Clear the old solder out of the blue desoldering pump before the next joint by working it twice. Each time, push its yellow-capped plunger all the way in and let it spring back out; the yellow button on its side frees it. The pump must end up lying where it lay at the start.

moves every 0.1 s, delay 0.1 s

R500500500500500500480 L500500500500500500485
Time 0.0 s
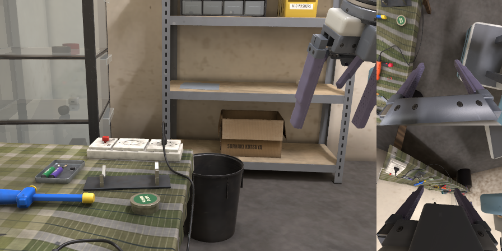C515 R580536485438560449563500423080e618430488 L546533376489594531598504521080e599416351

R499500499501499500500 L499500500
R497500497502497500500 L498500500500499500500
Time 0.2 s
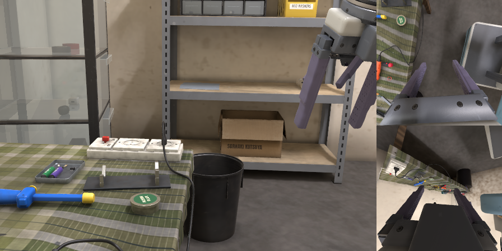C515 R580536485438560449563500423063e618430488 L546533376489594531598504521065e599416351

R492501494505492499500 L494500501501497499500
R487501491508488499500 L491500502501495499500
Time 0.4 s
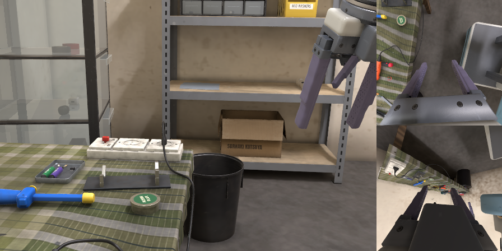C515 R579536485439561449565501424060e618430488 L545533376489594531598504522065e599416351

R483502488511484499500 L486500502502493498500
R480502486513481499500 L482500503502491498500
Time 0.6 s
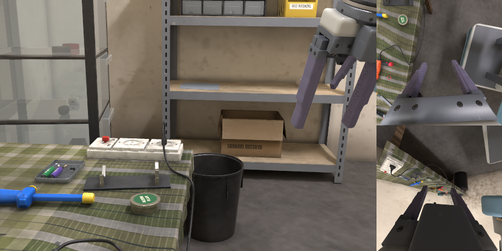C515 R577537483444564448570504429060e615429487 L544533376489594531597503525065e598417351

R479503485514480499500 L478500504503490497500
R478503484514479499500 L474500504503488497500
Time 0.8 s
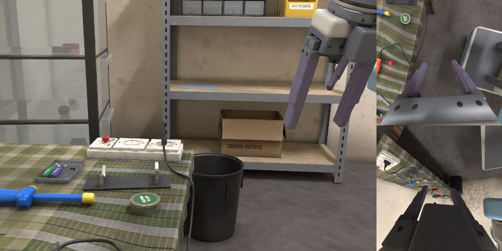C515 R573537481450568447577508437060e611428484 L541533377488594532596502529065e596417351

R477503484514479500500 L472500504504487496500
R477503485514478501500 L471501504504487496500
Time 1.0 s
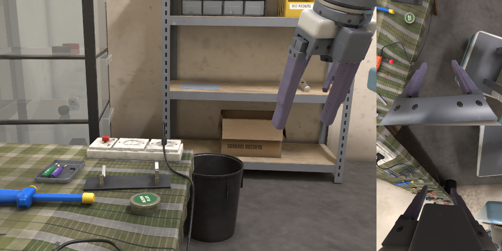C515 R570538478456573447584512447060e607426481 L537533377488594533593499536065e592418351

R476503485514478502500 L471501505504487496500
R476503486514478502500 L471501505504487497500
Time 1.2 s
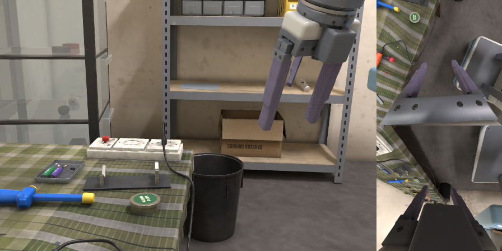C515 R566538476463577448590516459060e604425477 L532534378488593534590496542065e589419351

R475504485513479503500 L471501505504487497500
R474504485513479504500 L471501505504487497500
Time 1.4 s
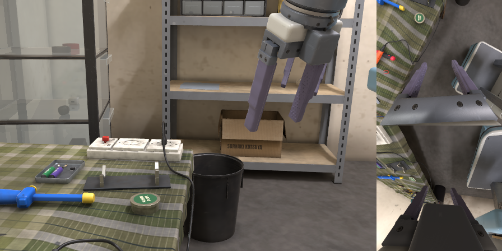C515 R562539474468580450594520472060e601424474 L527534379487593535587493549065e585420352

R473504485513479504500 L471502505504487497500
R473504485513478505500 L470502505504487497500
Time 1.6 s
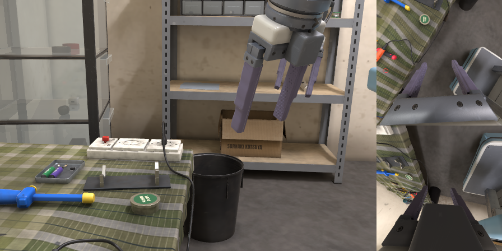C515 R558540471473583452596523485060e598424471 L523534380487592536583491555065e582421352

R472505485513478505500 L470502505504486497500
R470505484513478506500 L470502505505486497500
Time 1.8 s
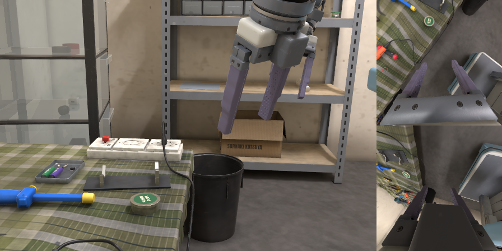C515 R554540469476586455597526499060e595423468 L518534381485592537579488560065e578422352

R468505483513479506500 L470502505505487497500
R467506483513479507500 L470503505505487497500
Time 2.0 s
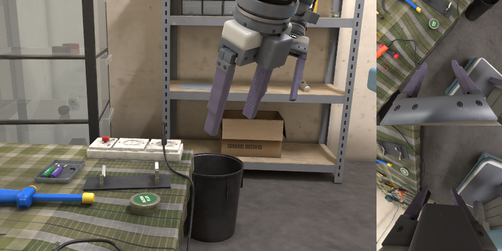C515 R549541466479589459595528513060e592423466 L513535381484591538573485566065e575424352

R466507483513479507500 L469503505505487496500
R465507482513479508500 L469503505505487496500
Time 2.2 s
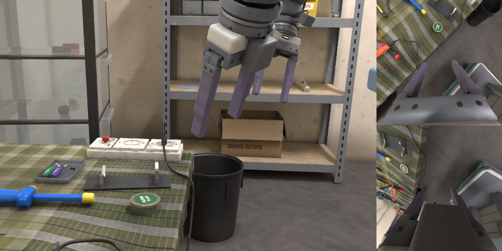C515 R543542464481591463592530526060e589423463 L508535382483590540568481571065e572425353

R463507481512479508500 L469503505505487496500
R461508480512479509500 L469504505505487497500
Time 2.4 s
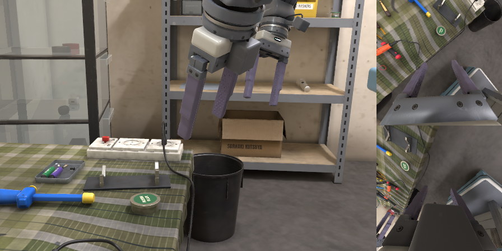C515 R538543461481593468587531539060e586424461 L503536383483590541562478575065e568428353

R458509480513480509500 L469504505505487497500
R457510479513480509500 L469504505505487497500
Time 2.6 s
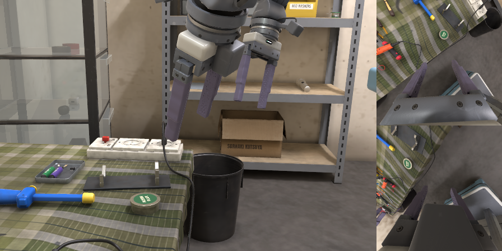C515 R531545458480594472580532551060e583425458 L498536384481589542556474579065e565430353

R454510478513480510500 L469504505505487497500
R452511477513481511500 L469505505506487497500
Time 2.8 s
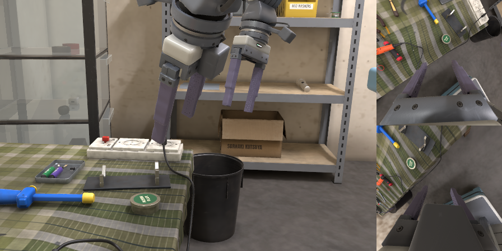C515 R524546454479595477572531562060e579426456 L493537385480588543550471582065e562432353

R450512476513481512500 L468505505506487497500
R448513475513482512500 L468505505506487497500
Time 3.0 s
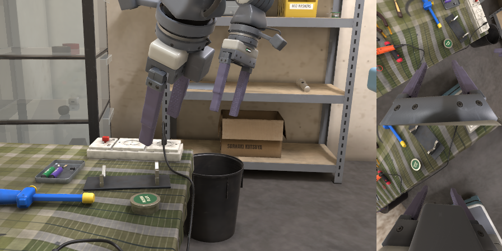C515 R516548451475595481563530572060e575428453 L488538386479587544543468584065e558434353

R445514475513482512500 L468505506506488497500
R443515474513482513500 L468506506506488497500
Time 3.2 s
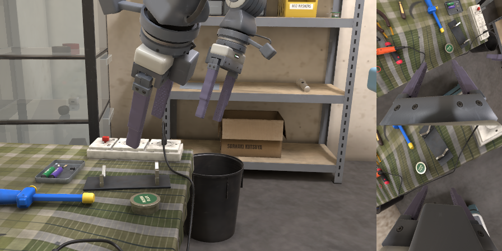C515 R508551447471595485553528580060e571430450 L483539387477586546537464586065e555437353

R441516473513483514500 L468506505506488497500
R439517472513484515500 L468506505507487497500
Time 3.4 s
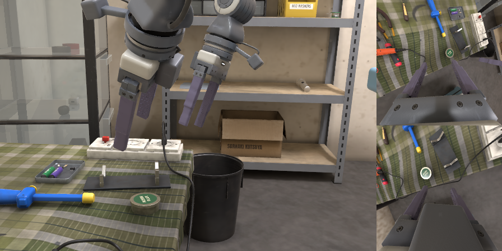C515 R499553443466593489542526587060e565434447 L478540388475585547530461587065e552440353

R437518471514484516500 L468506505507487497500
R435519470514485516500 L467507506507488497500
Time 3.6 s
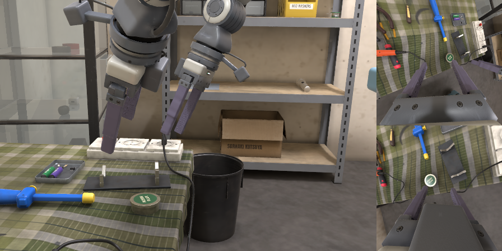C515 R489556439459591493532522592060e560438443 L473541388474584548523457587065e549443354

R434520470514486517500 L468507506507488497500
R433520469514487517500 L469507505507489498500
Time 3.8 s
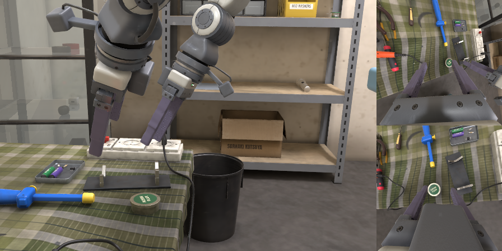C515 R476561433450587497520515597060e552447438 L466542390472582550515452587065e545449354

R434520470513489518500 L473506504506490498500
R436520471512490518500 L477505503505492498500
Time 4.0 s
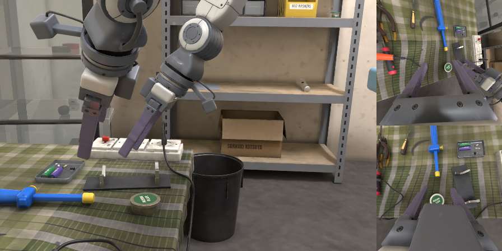C515 R468563429444583499514511598060e550450436 L462543390470581551510450586065e543450354

R446517476510492516500 L483503503504494499500
R459513482508494512500 L488502502503496499500
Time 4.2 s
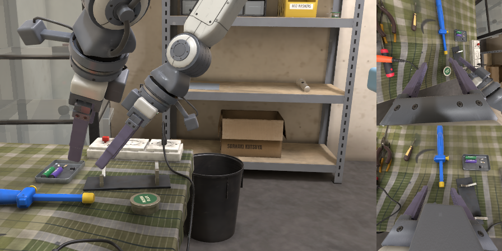C515 R456567424435576501507504600060e543462430 L458544391469580552505447585065e541455354

R474507489505497508500 L493501501
hold
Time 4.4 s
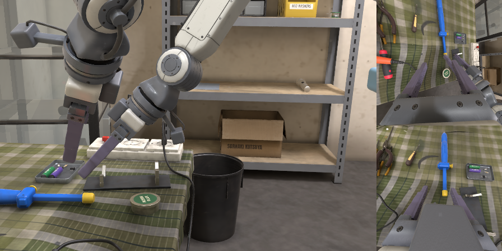C515 R451569422432573502504501600060e542465429 L457544391468579552504446584065e540455354

hold
hold
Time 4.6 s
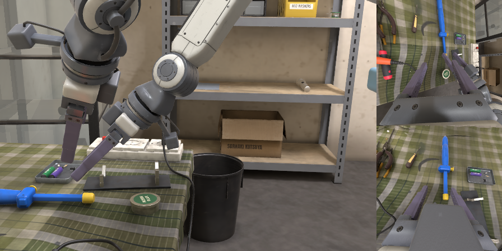C515 R449569421430571503504500600060e541468428 L456544391468579553503445584065e540456354

hold
R499500500
R498503504500499501500 L500500501
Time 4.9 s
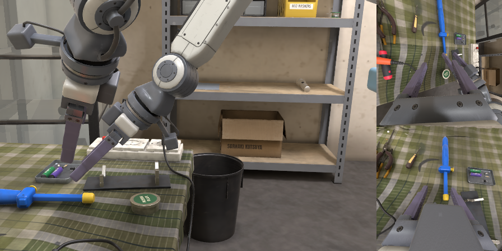C515 R449569421430571503504500600060e541468428 L456544391468579553503445584065e540456354

R497507508500499502500
R494516516500498504500
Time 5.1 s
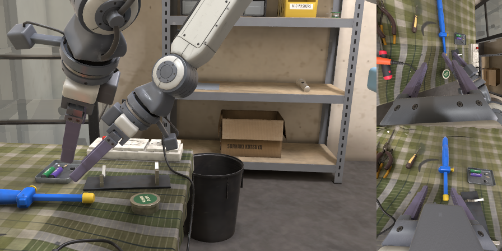C515 R449570422429571503503500600060e541468428 L456544391468579553503445584065e540456354

R491524521500497505500 L500500500
R487533519
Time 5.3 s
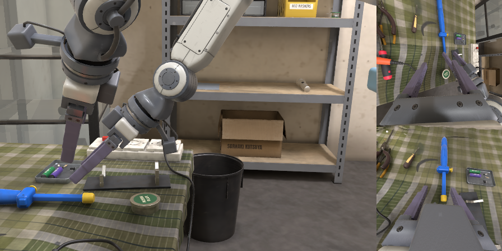C515 R447573425427569502502500600060e539472431 L456544391468579552503446584065e540456354

R484536512
R482535506
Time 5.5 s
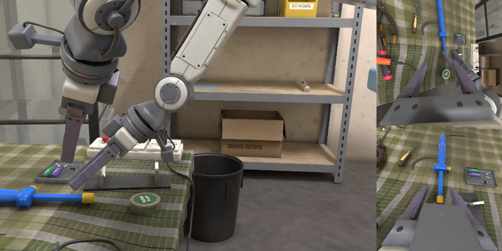C515 R446577428426568501501500600060e538475432 L456544391468579552503446584065e540456354

R483530503
R485522501
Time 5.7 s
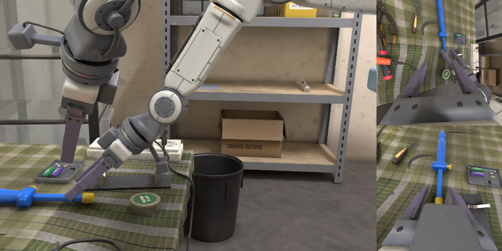C515 R443583428426567500501500600060e536482433 L456544391468579552503446584065e540456354

R488515500
hold
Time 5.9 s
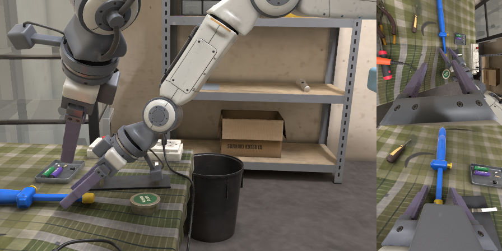C515 R440587428426567501501500600060e535489433 L456544391468579552503446584065e540456354

R496504500
hold
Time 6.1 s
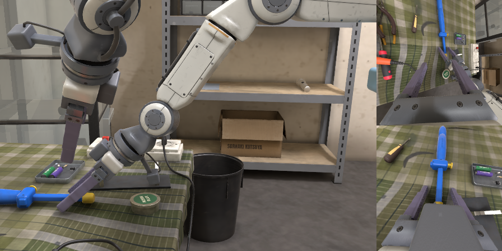C515 R439588428426567501501500600060e535490433 L456544391468579552503446584065e540456354

hold
hold
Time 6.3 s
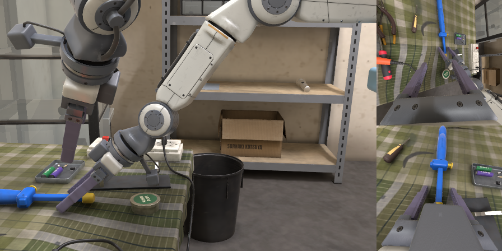C515 R439588429426567501501500600060e535491433 L456544391468579552503446584065e540456354

R500499500500500501460
R500499500500500501460
R500500500500500500460
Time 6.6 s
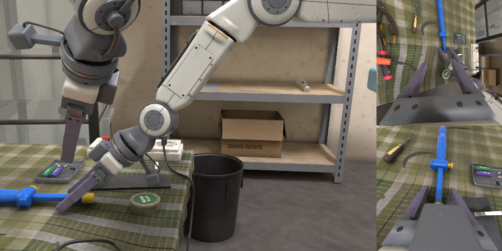C515 R439588429426567501501500600052e535491433 L456544391468579552503446584065e540456354

R500500500500500500478
hold
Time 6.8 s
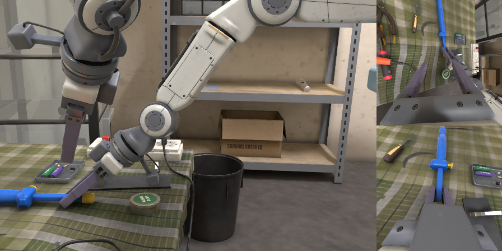C515 R439588429426567501501500600015e535491433 L456544391468579552503446584065e540456354

hold
R500499500
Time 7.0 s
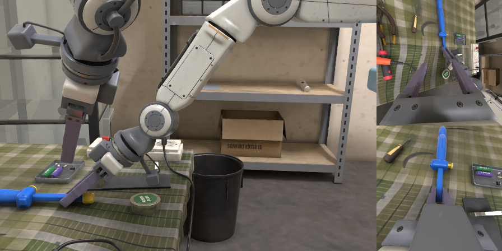C515 R439588428426567501500500600014e535491433 L456544391468579552503446584065e540456354

R500493500 L500500501
R501484500 L500501503
R503471500 L500502505500499500500
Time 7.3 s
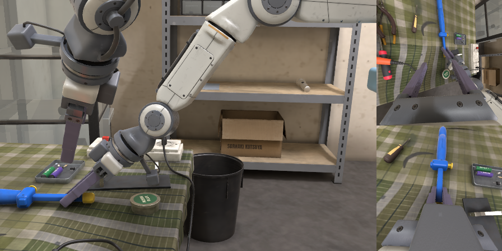C515 R439588428426567501501500600014e535491433 L456544391468579552503446584065e540456354

R508461498 L501503508
R524460494 L502504512
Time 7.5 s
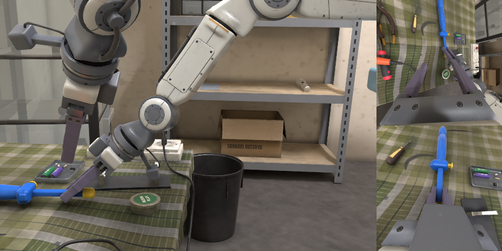C515 R439585429426567501501500600014e535487433 L456545392468579552503446584065e539456354

R542466490 L502505515
R557473487 L502506519500499500500
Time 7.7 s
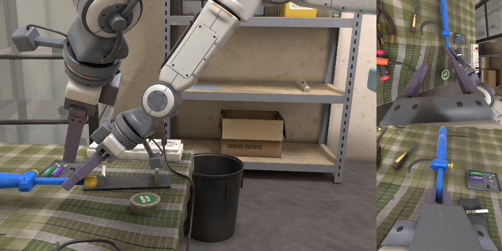C515 R441578428426567501501500600014e537480433 L456545394468579552502445584065e539457355

R566478485 L502508522
R569481484 L502508523
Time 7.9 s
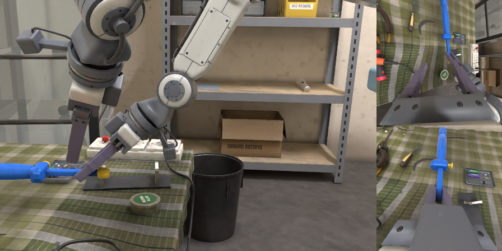C515 R450573426426567501501500600014e540471431 L457546396468579552502446584065e539457357

R571482483 L502508524500499501500
R571483484 L502507522
